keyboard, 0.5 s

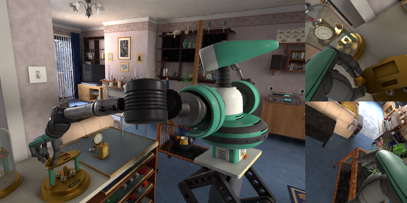R 398 50 1277, 1 100 0, -67 1 74, 96, tips 15 -12 123, 21 106 124, 4 106 125, -13 107 122, -28 104 102. L -377 372 573, 0 100 0, 96 0 -29, 23, tips 17 -27 124, 24 -65 125, 6 -66 125, -9 -40 62, -21 -39 56. Base. Camera 1332, 1 22 97, 100 -4 0

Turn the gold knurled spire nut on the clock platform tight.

L> d2 f2 s1 q47 x10 thumb -1 -5 0 index 0 4 0 middle 0 6 0 ring 0 0 3 little 0 0 3
